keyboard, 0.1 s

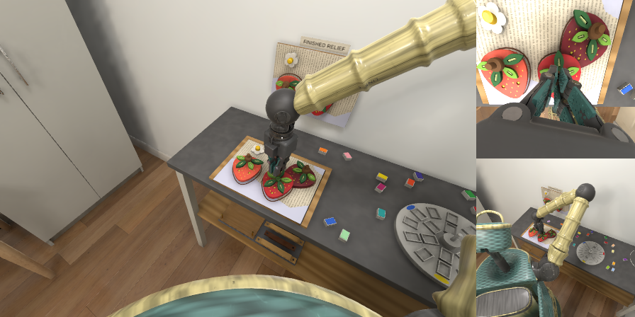R 125 522 467, 7 100 6, 68 0 -73, 6. Base. Head -8 46. Camera 612, 0 72 70, 100 0 0

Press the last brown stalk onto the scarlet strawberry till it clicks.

> d1 f1 s3 x6
